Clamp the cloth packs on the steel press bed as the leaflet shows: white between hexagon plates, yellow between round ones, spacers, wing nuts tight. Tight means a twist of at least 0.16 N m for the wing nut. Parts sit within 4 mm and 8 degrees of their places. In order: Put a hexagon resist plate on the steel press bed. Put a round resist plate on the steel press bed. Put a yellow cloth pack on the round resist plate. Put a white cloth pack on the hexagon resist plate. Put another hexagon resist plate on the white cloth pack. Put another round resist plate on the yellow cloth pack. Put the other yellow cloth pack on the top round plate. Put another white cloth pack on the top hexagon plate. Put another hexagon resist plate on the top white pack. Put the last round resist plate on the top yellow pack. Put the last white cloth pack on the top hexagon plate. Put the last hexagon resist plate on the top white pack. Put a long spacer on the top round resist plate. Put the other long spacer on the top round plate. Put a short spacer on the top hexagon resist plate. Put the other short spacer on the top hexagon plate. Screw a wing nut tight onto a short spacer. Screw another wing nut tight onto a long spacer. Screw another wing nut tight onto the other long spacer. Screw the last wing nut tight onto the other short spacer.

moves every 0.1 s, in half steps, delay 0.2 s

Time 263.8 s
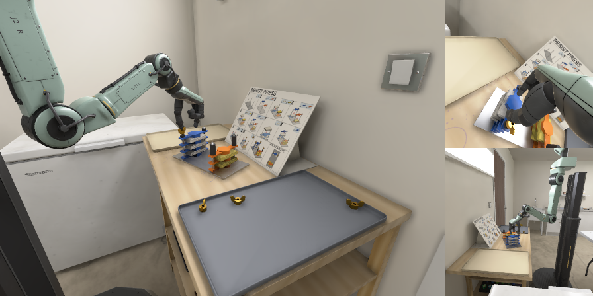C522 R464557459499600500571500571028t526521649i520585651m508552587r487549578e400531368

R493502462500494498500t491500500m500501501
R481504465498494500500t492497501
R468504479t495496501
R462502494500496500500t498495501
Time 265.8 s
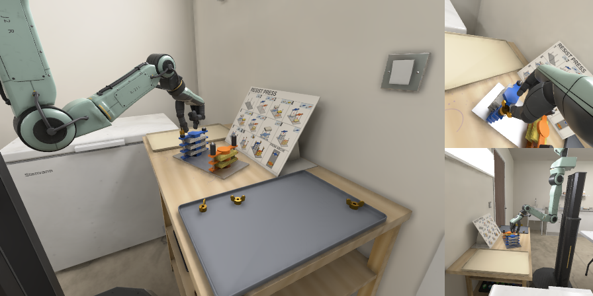C522 R464558451500600501558499582016t518534648i520585651m508553589r486548580e397531365

R468502518500494500500t501493501
R478500528t503494501
R491500535500496502500t505497501
R503500535500496502500t506500500
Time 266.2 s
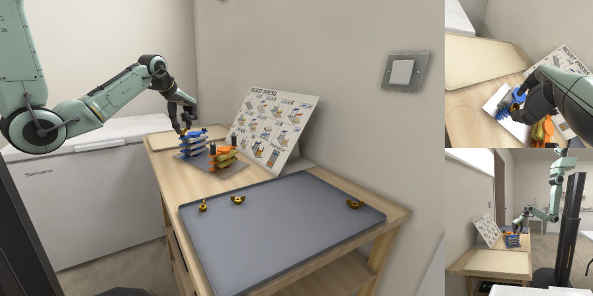C522 R457558452501600500555499583024t514525648i520585651m508553589r486548580e394531361

R516500530500496500500t506503500
R528500522500496500500t505506499
R535500507500496500500t503508499
R536500493502496498500t500509499
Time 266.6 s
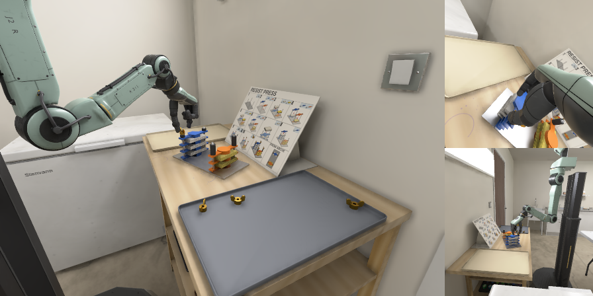C522 R458558459500600500552500585030t521519649i520585651m508553589r486548580e398531366

R531500480502496498500t495508499
R521500468500494500500t494505500
R508502463t492502500
R493502464500496500500t492498500
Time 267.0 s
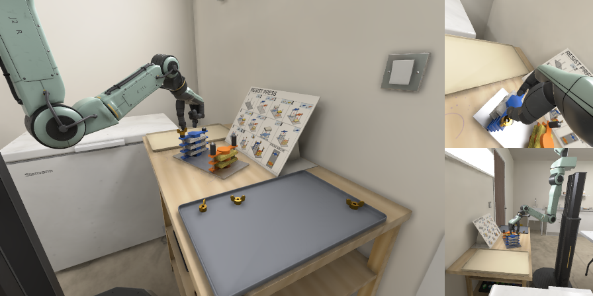C522 R465558458500600501550500587020t526530648i520585651m508553589r486548580e400531369

R478504469500494500500t493494501
R468504479t495493501
R462502494498496500500t498492501
R463500511498494500500t501493501
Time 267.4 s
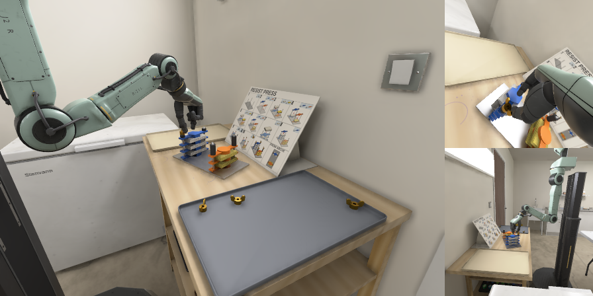C522 R462558451500600500547500588017t516533648i520585651m508553589r486548580e397531365

R472500525t503494501
R485500534502496500500t505496500
R499500535502496500500t506499500
R512500533500496500500t506503500
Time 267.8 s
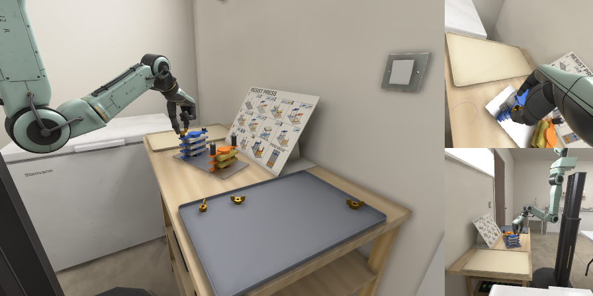C522 R456558454500600500544500590026t514523649i520585651m508553589r486548580e395531362

R525500526500496500500t505506500
R534500515500496500500t503508500
R537500499502496500500t500509499
R534500484502496500500t496508499
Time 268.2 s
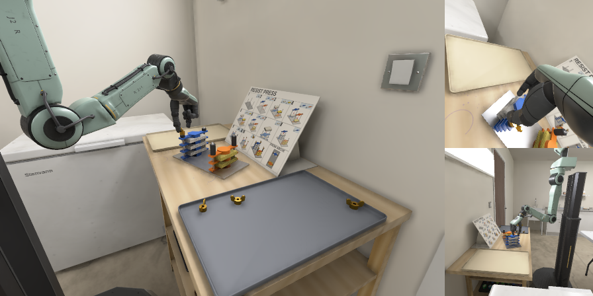C522 R459558460500600500541500591029t523521649i520585651m508553589r486548580e399531368

R526502471500496498500t493506499
R513502464500496498500t493502499
R497502463500494500500t492499500
R485502464498494500500t493495501
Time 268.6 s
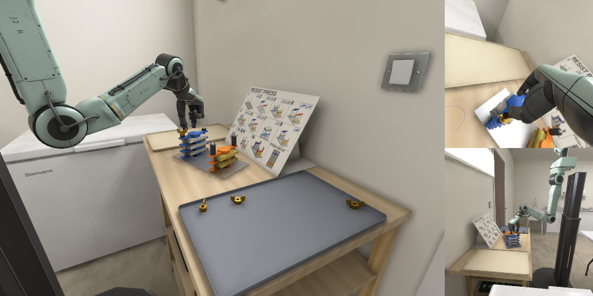C522 R464558457500600500538500592017t524533648i520585651m508553589r486548580e401531369

R475502474498496500500t495493501
R474502487500496500500t498492501
R478502498500496500500t501493501
R483500503500496500500t503494501
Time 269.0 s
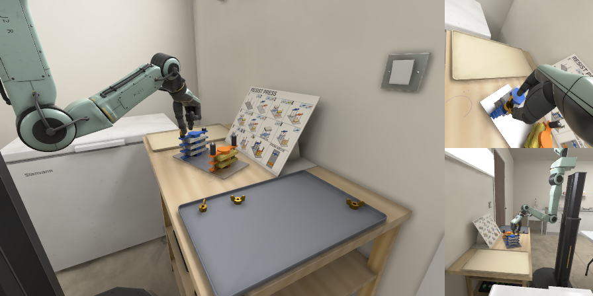C522 R461558451500600500535500594019t515531648i520585651m508553589r486548580e397531365

R489500502
R496500501t505497501
hold
Rt505499500
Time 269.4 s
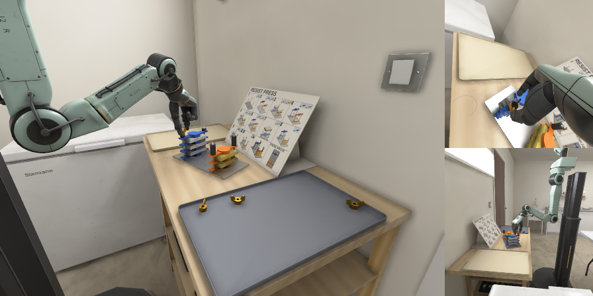C522 R458559451500600500533500594024t516525649i520585651m508553589r486548580e396531363

Rt503503500i500496500
R498500498500504500500t502507500i501493500
R499500496500508500500t501511500i500493500
R497498495500514500500t501505499i500497499
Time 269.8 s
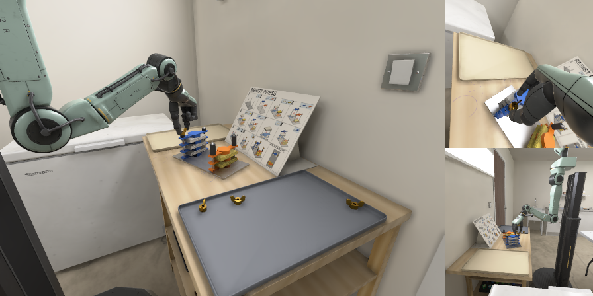C522 R458559451500600500533500594024t518525649i520583651m508553589r486548580e396531363

R497498495500520500500t502509498i501491498m500500499r500500499
R499500496500532500500t503517496i503482495m500500496r500500496
R499500496500546500500t504525493i504475492
R496498497500554500500t503523493i503480492m500500496r500500496
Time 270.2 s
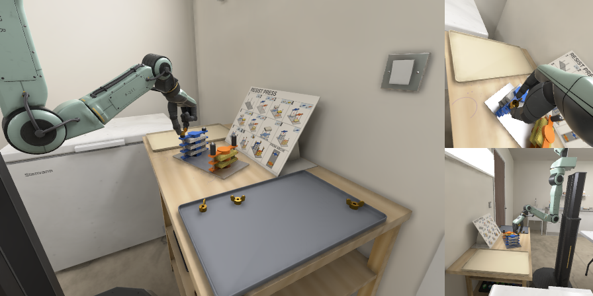C522 R458559449500600500545500589012t518532648i521574649m508553588r486548579e394531361

R496500497500558500500t503519494i503482493m500500496r500500497
R496502499500560500500t504513496i502489496m500500496r500500497
R496502499500562500500t505508498i501492498m500500496r500501497
R498502500498564500500t505503500i500496499m500500496r500501497
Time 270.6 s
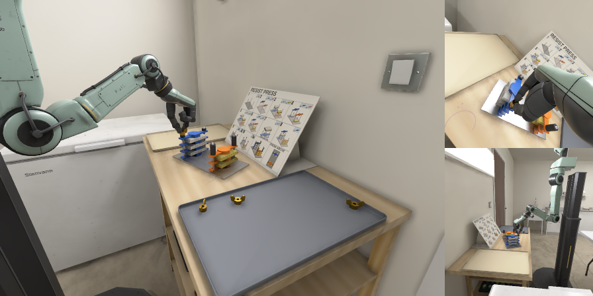C522 R457558449500600500573500568000t516543646i522565647m508553584r486548575e393530358

R498504500498568502500t506500501i500499500r500501497
R498504498498568502500t506498501i499502500m500500497r500501497
R498504498498554502500t507496501i499504501m500501498r500501498
R498504498498540502500t508496501i498505501m500500501r500501500
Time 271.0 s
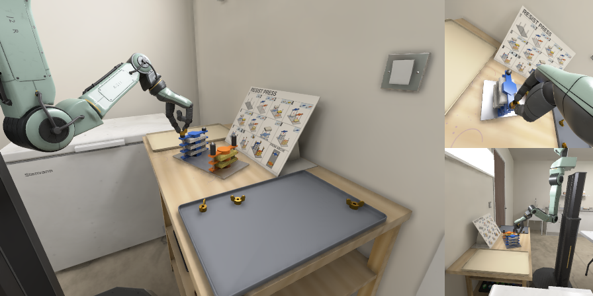C522 R457558449500600501596499526000t512541646i523566648m508553579r486550571e396531363

R499504496498530502500t509495502i498505502m500500503r500500503
R497502495498522502500t510495502i498506502m500499505r500499504
Rt511495502i498507502m500500505r500499504
Rm500500505r500499504
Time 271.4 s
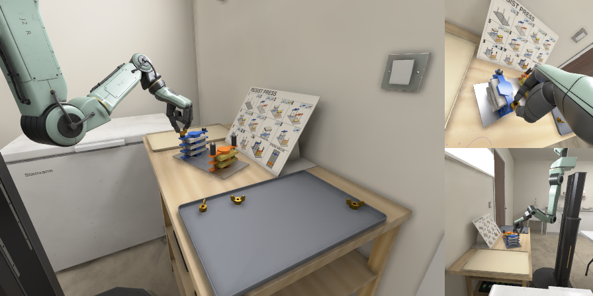C522 R458558449500600502600500495000t508540646i523566648m508553579r486551570e399531370

R497504493498504500500t512497503i498508502r500499503
Rm500500503r500499503
hold
R499504494498494502500t509496502i498508502r500500502
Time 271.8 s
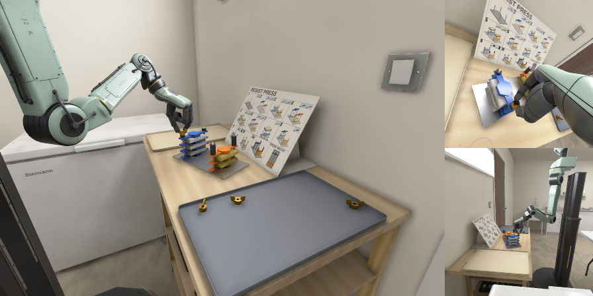C522 R457558449501600501600499491001t508540646i524566648m508553585r486549575e399531371

R499504494498462502500t509494502i498510502m499500502
R499504494498436500500t508491502i497513502m499500503r500500502
R499500496498430500500t508491502i497514502r500500502
R500494498500434500500t507493501i497511501
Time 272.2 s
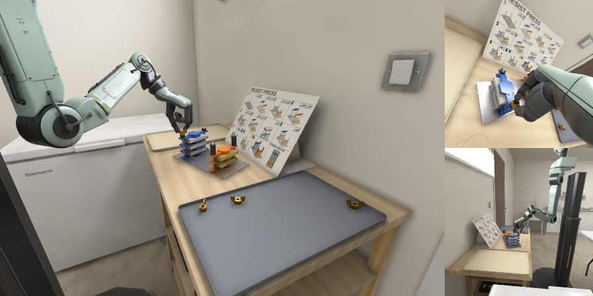C522 R457558449500600500599500511004t512538648i523570649m508553587r486549578e398531368

R502480500502446498500t504497500i498506500
R502466500502462498500i499502500
R500470500500478500500
Ri500499500
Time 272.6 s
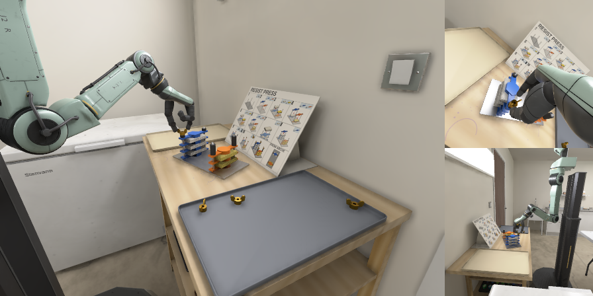C522 R457555449500600500584500554019t520530649i520583650m508553589r486549579e394531360

R500498500
hold
hold
R512494482500494500500
R529486457500486500500
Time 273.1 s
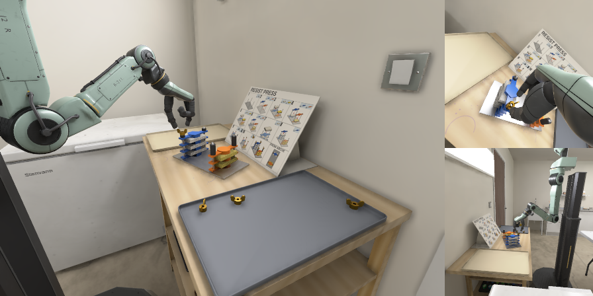C522 R457552449500600500581500559019t520530649i520583650m508553589r486549579e395531360

R541488441502480500500
R544494435500480500500
R544498435500482500500
R543500437500480500500
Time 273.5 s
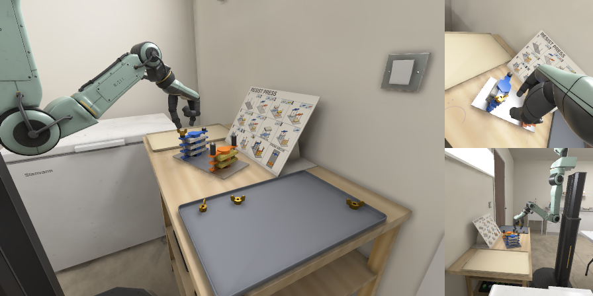C522 R464550439500600500573500568019t520530649i520583650m508553589r486549579e392530359

R543500437498480500500
R546500436498480498500
R546500436498480498500
R548500432498480500500
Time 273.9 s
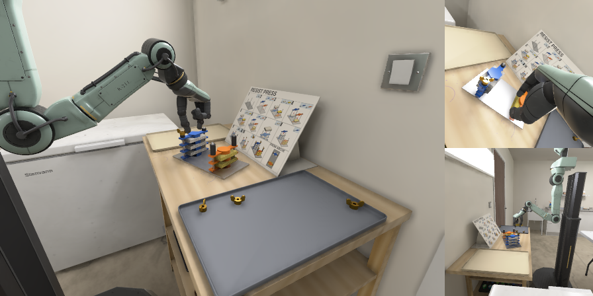C522 R474550425500600501562500578019t520530649i520583650m508553589r486549579e390530361

R551502429498478502500
R552504425498478502500
R558514418498476500500
R566532407498470500500
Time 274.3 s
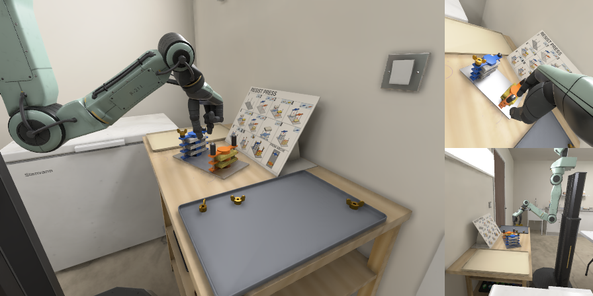C522 R485550410500600501548499588019t520530649i520583650m508553589r486549579e397531365

R567548403498468500500
R563560409498468500500
R560564416498468500500
R554564423496470499500
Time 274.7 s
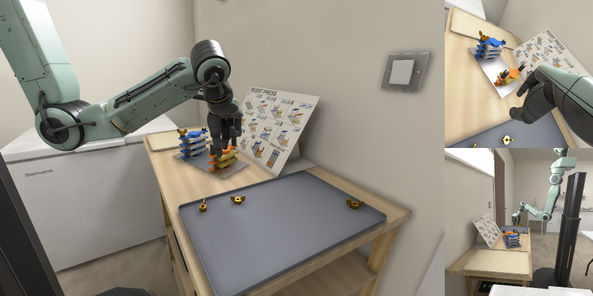C522 R499559390500600501527499596019t520530649i520583650m508553589r486549579e412530364

R543560437496474499500
R526552462498482500500
R511540484498488500500
R503522496
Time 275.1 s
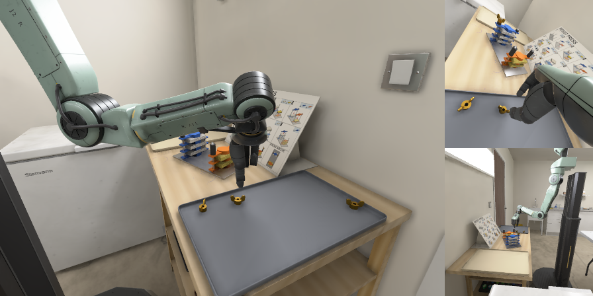C522 R510572374500600501506499600019t520530649i520583650m508553589r486549579e428526359

hold
hold
hold
hold
